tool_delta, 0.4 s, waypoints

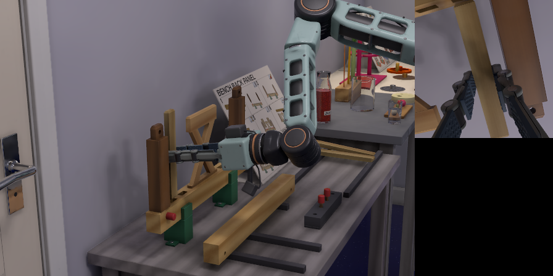R -70 445 1427, -89 18 43, -43 0 -90, 27. Base. Camera 1419, 0 28 96, 100 2 0

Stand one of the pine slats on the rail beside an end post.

R509499502500499500473 B500500500
